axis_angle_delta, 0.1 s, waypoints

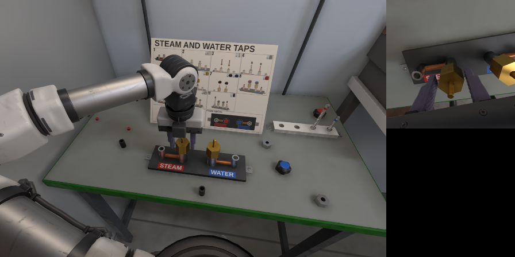R 591 94 88, 0 0 -100, 7 -100 0, 47. Base. Head 8 46. Camera 250 12 514, 69 10 -72, 15 -99 0

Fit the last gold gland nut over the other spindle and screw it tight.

position: 0.0 0.0 0.1; rotation: 0.00 0.00 1.00 16.6
base: 0.0 0.0 0.0
head: -0.2 0.0
